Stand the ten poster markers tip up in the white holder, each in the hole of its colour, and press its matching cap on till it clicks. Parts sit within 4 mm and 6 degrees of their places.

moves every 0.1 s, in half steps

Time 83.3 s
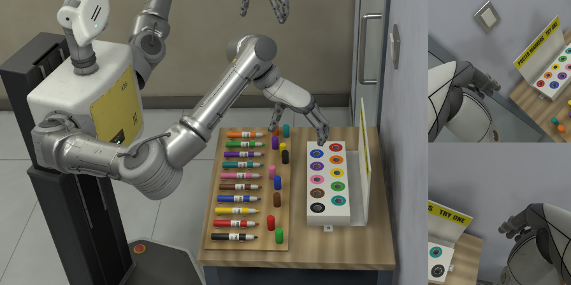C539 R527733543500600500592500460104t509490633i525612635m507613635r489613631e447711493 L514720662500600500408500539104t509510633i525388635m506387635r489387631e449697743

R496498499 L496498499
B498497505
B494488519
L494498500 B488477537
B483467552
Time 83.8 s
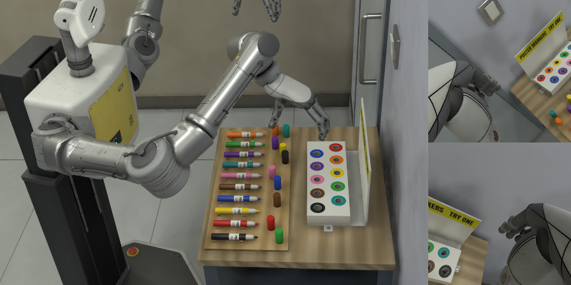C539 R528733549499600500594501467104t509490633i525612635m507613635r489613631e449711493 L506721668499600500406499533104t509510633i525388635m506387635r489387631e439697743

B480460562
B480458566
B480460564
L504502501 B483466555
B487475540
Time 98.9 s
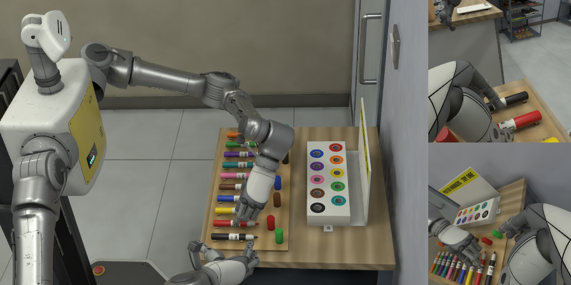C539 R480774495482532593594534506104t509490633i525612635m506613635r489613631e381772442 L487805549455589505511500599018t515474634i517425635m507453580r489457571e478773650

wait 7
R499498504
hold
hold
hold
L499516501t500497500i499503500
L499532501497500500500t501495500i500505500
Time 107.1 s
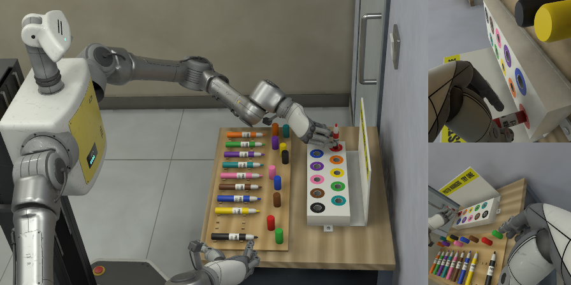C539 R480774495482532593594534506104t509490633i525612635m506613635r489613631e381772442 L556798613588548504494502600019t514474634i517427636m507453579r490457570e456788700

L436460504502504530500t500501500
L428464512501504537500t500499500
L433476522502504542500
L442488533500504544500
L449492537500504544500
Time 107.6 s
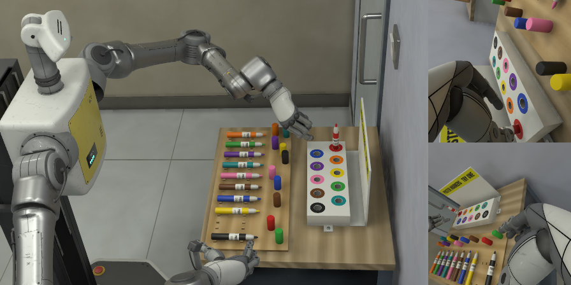C539 R480774495482532593594534506104t509490633i525612635m506613635r489613631e381772442 L540793617568573503497499600019t514474634i516425635m507453580r490457571e457769711

L450496536502504542500
L452496534503506544500
L450496536502506545500
L452496537500504544500
L453496536500504544500
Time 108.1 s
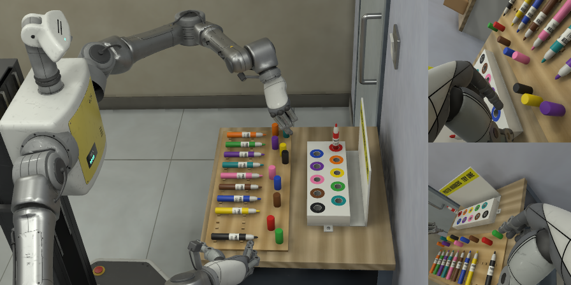C539 R480774495482532593594534506104t509490633i525612635m506613635r489613631e381772442 L527793626538593502501498600019t514474634i516425635m507453580r490457571e455754717

L455498534502504542500
L453496533502504542500
L453498536502504542500
L453498536500504544500
L453498533500504544500
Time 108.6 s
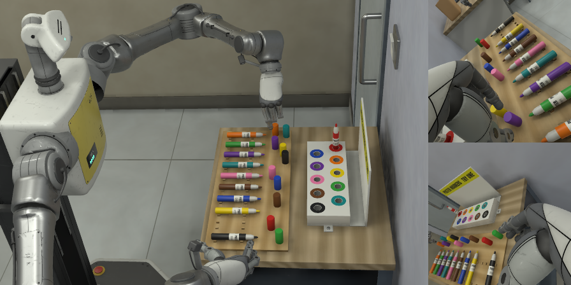C539 R480774495482532593594534506104t509490633i525612635m506613635r489613631e381772442 L515793634506600502505498600019t514474634i516425635m507453580r490457571e454749719

L453498533503504544500
L453500536503504544500
L453506536502504542500
L456526530500504541500
L460546523501504540500e508524488
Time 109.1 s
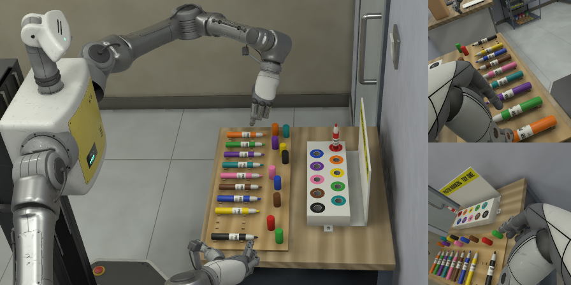C539 R480774495482532593594534506104t509490633i525612635m506613635r489613631e381772442 L502795642471596503510500600019t514474634i516425635m507453580r490457571e454750719

L471560514503504532500e514526483
L480556506502502521500e514528483
R497498500 L490534502500502511500
R496496502 L494512500
hold
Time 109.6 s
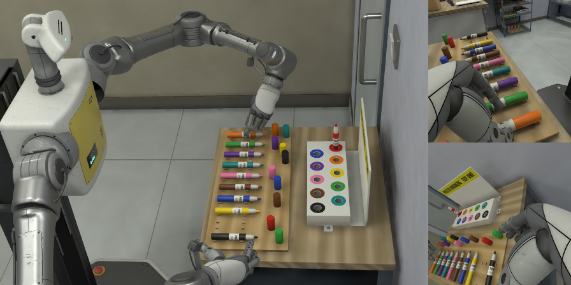C539 R480774495482532593594534506104t509490633i525612635m506613635r489613631e381772442 L497806644455589505512501599019t514474634i516425635m507453580r490457571e456755717

L497498503
L500500503t501497500i500501500
L502512504t501494500i500504500
L502526504501498499500
L500528503t501495500i500504500
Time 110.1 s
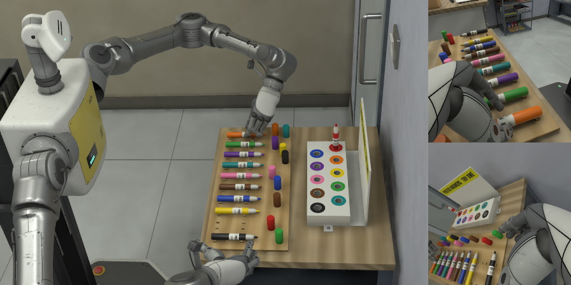C539 R480774495482532593594534506104t509490633i525612635m506613635r489613631e381772442 L498809644455589505511500599012t515468634i517428635m507453580r490457571e456756717

L500522503t501496500i500504500
L499512501t501496500i500504500
Lt501496500i500504500
Lt501496500i500505500
Lt500500499i500501500
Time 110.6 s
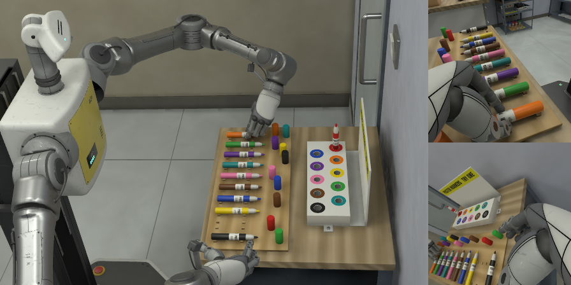C539 R480774495482532593594534506104t509490633i525612635m506613635r489613631e381772442 L498812644455589505511500599005t516464635i517433636m507453580r490457571e456758716

L499498501t500499499i500502499m500500499r500500499
Lt500498499m500500498
Lt500497500i500503500r500500498
Lt500497500i500502500m500500498
hold
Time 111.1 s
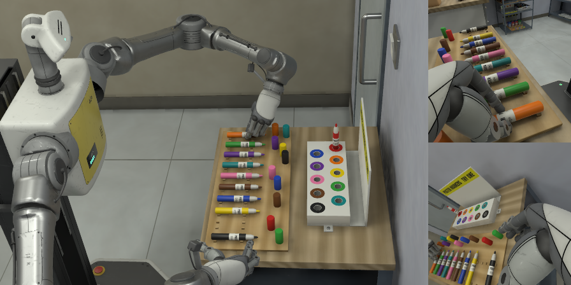C539 R480774495482532593594534506104t509490633i525612635m506613635r489613631e381772442 L498812644455589505511500599005t516464634i516433636m507453578r490457569e456758716

Li500503499
L499498501
L499490501501500499500
L497482500501500496500
L496468502500500492500
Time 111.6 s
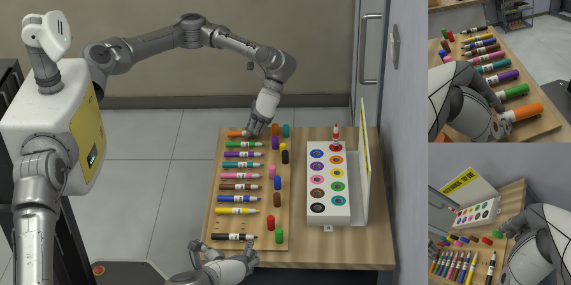C539 R480774495482532593594534506104t509490633i525612635m506613635r489613631e381772442 L498810644456590506511499599005t516464635i517433636m507453577r490457569e456757717

L496458502500500489500
L500446500498498485500
L507440493498498479500
L519442482499498472500
L530450471499496466500
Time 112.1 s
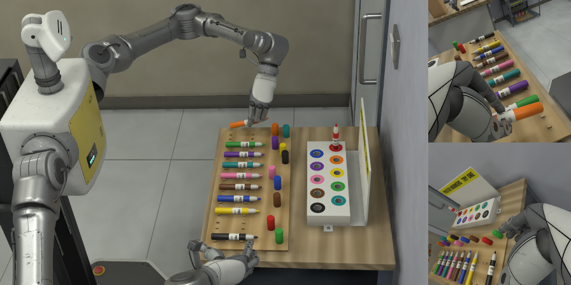C539 R480774495482532593594534506104t509490633i525612635m506613635r489613631e381772442 L501796641475597505509498600005t516464635i517433636m507453577r490457569e453750720

L537458466497496462500e504476498
L540462466499496460500
L541462465499496460500
L541464462497496459500
L541464462497498459500
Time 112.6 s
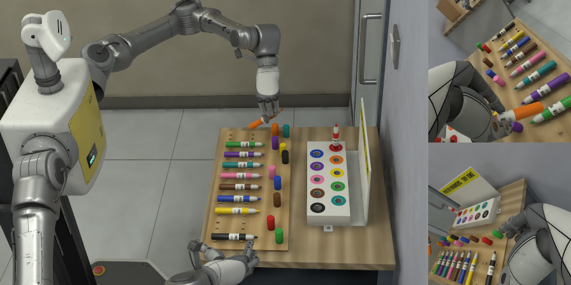C539 R480774495482532593594534506104t509490633i525612635m506613635r489613631e381772442 L512788633505600503505497600005t516464635i517433636m507453577r490457569e455745719

L540468463497498459500
L543472463497496459500
L544480462497496459500
L547488459499496460500
L548496457499496460500
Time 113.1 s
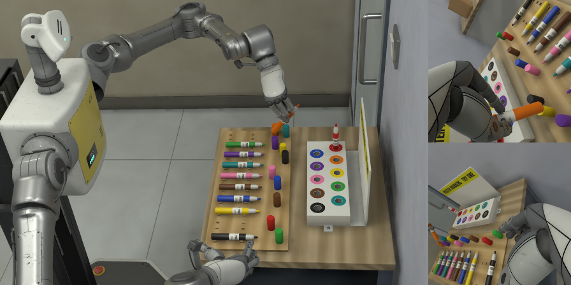C539 R480774495482532593594534506104t509490633i525612635m506613635r489613631e381772442 L527781621541591503501497600005t516464635i517433636m507453577r490457569e458747716

L549500459497496459500
L549504459497496459500
L548506457497496459500
L548506457498496458500
L551510457498498458500
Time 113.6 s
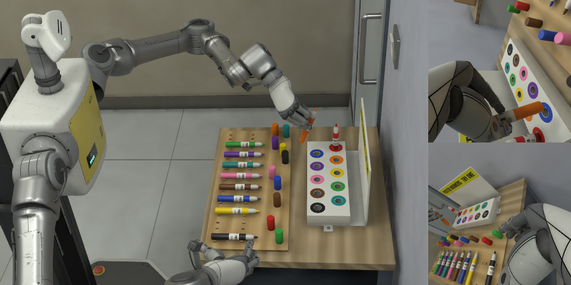C539 R480774495482532593594534506104t509490633i525612635m506613635r489613631e381772442 L541781610570571503497499600005t516464635i517433636m507453577r490457569e463758708

L556516457498496458500
L564522458498496458500
L565528459499496460500
L551538471499498469500
L532540483499498480500
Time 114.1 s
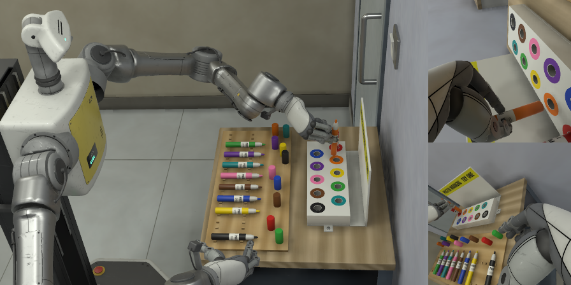C539 R480774495482532593594534506104t509490633i525612635m506613635r489613631e381772442 L557787600588548504494501600005t516464635i517433636m507453577r490457569e465777695

L513528495500498489500
hold
hold
L499500501
hold
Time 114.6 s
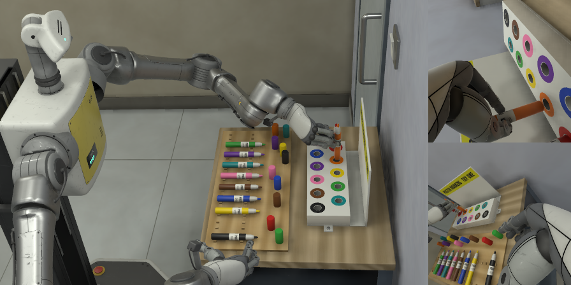C539 R480774495482532593594534506104t509490633i525612635m506613635r489613631e381772442 L558789600589545505494502600005t516464635i517433636m507453577r490457569e464782693

L499504501503500500500
L496508502
L496510502503500500500
L496514502
L497520503
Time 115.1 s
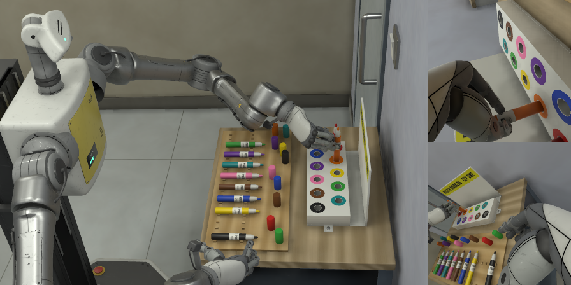C539 R480774495482532593594534506104t509490633i525612635m506613635r489613631e381772442 L558792599589545506494500600005t516464635i517433636m507453577r490457569e464783692

L497524503
L499516501
L499506501
hold
hold
L497506503499500499500t499498499i500502499
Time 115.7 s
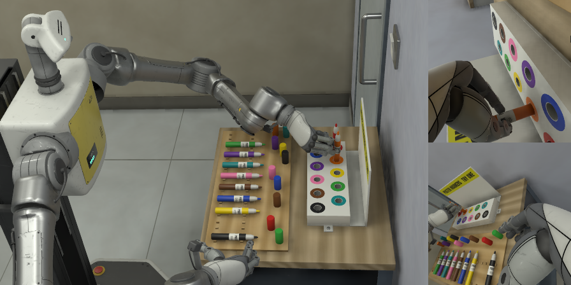C539 R480774495482532593594534506104t509490633i525612635m506613635r489613631e381772442 L558795599589545506494500600005t516464635i517433636m507453577r490457569e463785692

L496516504497500497500t500499500i500501500
L496520504t500501500i500499500
L497514503
L497508503t500501500i500499500
L499504501t500501500i500498500
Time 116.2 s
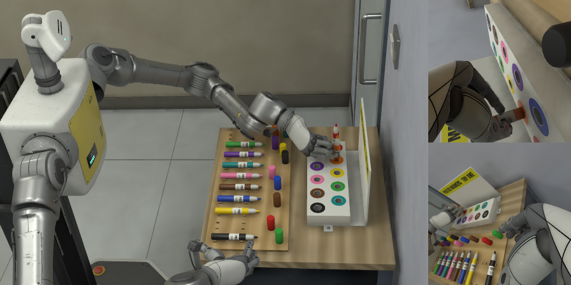C539 R480774495482532593594534506104t509490633i525612635m506613635r489613631e381772442 L557799600590544505494501600007t516465635i517433636m507453577r490457569e461789692

L499500501t499503500i499496500
L494496500t499507500i499493500m500500501r500500501
L475484501500502508500t499508500i500493500m500500502r500500502
L455470499501502520500i500496500
L436460492501502531500
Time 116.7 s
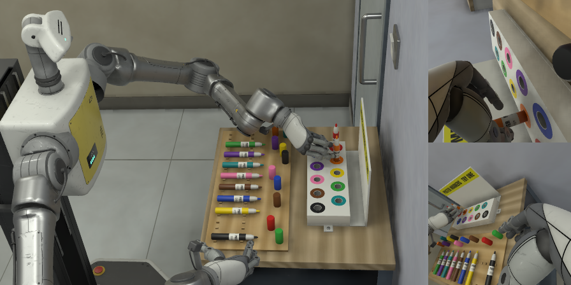C539 R480774495482532593594534506104t509490633i525612635m506613635r489613631e381772442 L553797599587549505494500600019t515473635i516425636m507453579r490457570e462785694

L427462481500504538500m500500501r500500501
L428474471502504542500
L434488463502504542500
L439494460500504544500
L440494458500504544500
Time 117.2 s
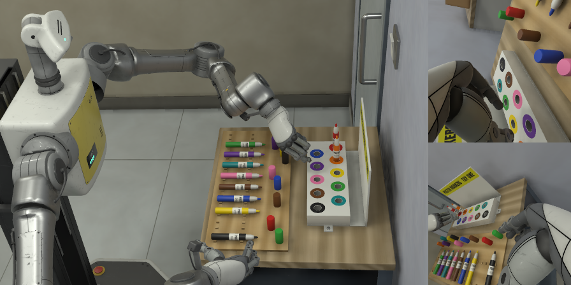C539 R480774495482532593594534506104t509490633i525612635m506613635r489613631e381772442 L535793592566575503498498600019t514474635i516425636m507453580r490457571e468771693

L443492458502504542500
L443494458502504542500
L445496460500504544500
L446496461500504544500
L446496461502504542500
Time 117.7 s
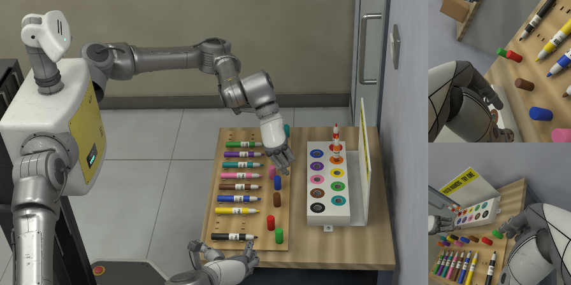C539 R480774495482532593594534506104t509490633i525612635m506613635r489613631e381772442 L520793581534594502502497600019t514474635i516425636m507453580r490457571e475763685

L446496461500504541500
L445498460500504541500
L446498461502504542500
L446498461502504542500
L445498460500504541500
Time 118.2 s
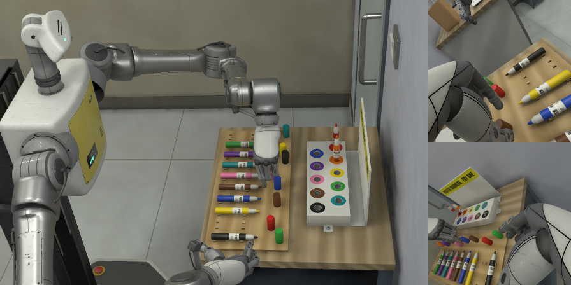C539 R480774495482532593594534506104t509490633i525612635m506613635r489613631e381772442 L505793570498600503507497600019t514474635i516425636m507453580r490457571e479761673

L445500460500504541500
L445504460500504541500
L449524466501504540500
L455546478501502537500
L469558490500502530500
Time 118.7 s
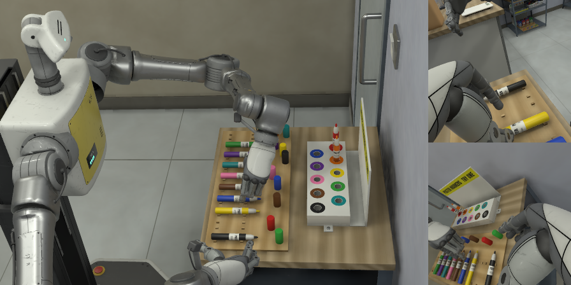C539 R480774495482532593594534506104t509490633i525612635m506613635r489613631e381772442 L492797561466594505510499599019t514474635i516425636m507453580r490457571e480767662

L482554499499502521500
L490534505
L494512503
hold
hold
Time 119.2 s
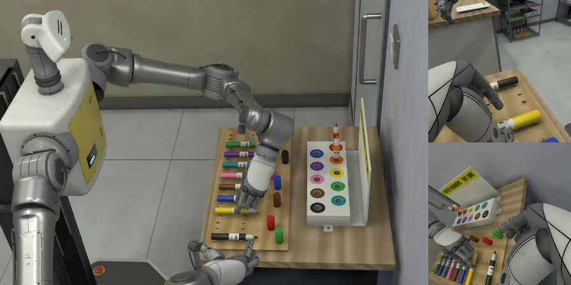C539 R480774495482532593594534506104t509490633i525612635m506613635r489613631e381772442 L488806560455589505511500599019t514474635i516425636m507453580r489457571e478773661

L501514501t501496500i500502500
L503528503t501493500i500506500
L500530503
L500520503500498500500t501495500i500506500
L499510501t501495500i500506500
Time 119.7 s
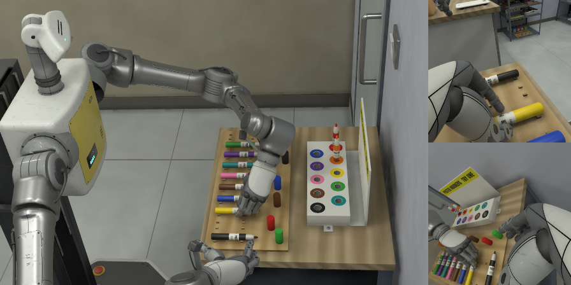C539 R480774495482532593594534506104t509490633i525612635m506613635r489613631e381772442 L488811560455589505511500599010t515468635i516430636m507453580r489457571e477775661

Lt501495500i501506500
Lt501495500i501506500
Lt500497499i500504499r500500499
Lm500500499r500500498
Lm500500498
Li500502499r500500498
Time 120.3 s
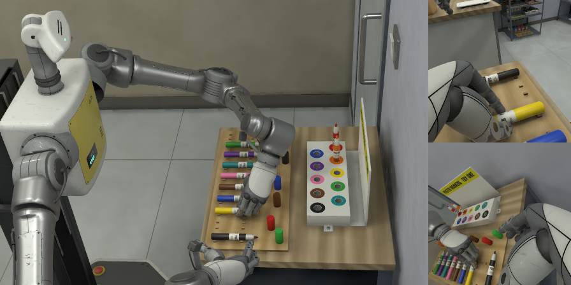C539 R480774495482532593594534506104t509490633i525612635m506613635r489613631e381772442 L488812560455589505511500599005t516465635i517435636m507452579r490457570e477776661

hold
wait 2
L497490503500500497500
L497480503500500494500
L497468503500500492500
L497458503500500489500
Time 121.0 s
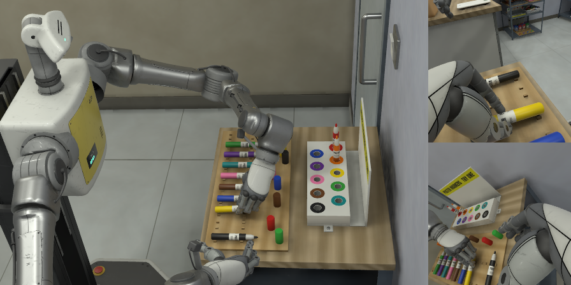C539 R480774495482532593594534506104t509490633i525612635m506613635r489613631e381772442 L488810560457590505510500599005t516465635i517434636m507452578r490457568e477774662

L502446504498498485500e512462511
L507438507498498479500e512456514
L520442513499498472500
L535450519499498466500
L545458522499496463500
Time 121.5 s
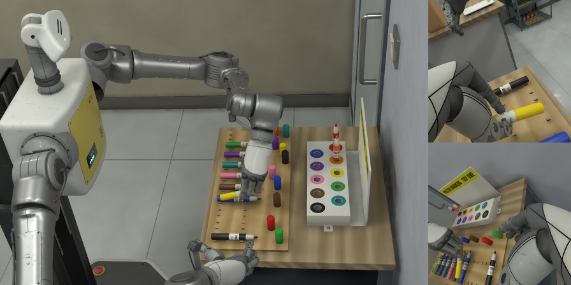C539 R480774495482532593594534506104t509490633i525612635m506613635r489613631e381772442 L492797562475597504509499600005t516465635i517434636m507452578r490457568e480764666

L546460524499496460500
L546462524499496460500
L548462525499496460500
L548464525500498462500
L548466525499498460500
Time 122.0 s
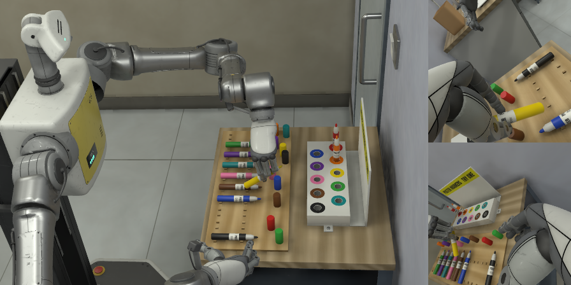C539 R480774495482532593594534506104t509490633i525612635m506613635r489613631e381772442 L506787568509600502505497600005t516465635i517434636m507452578r490457568e480757673

L549472524499496460500
L550480525499496460500
L552488526499496460500
L553494528499496460500
L555500529499496460500
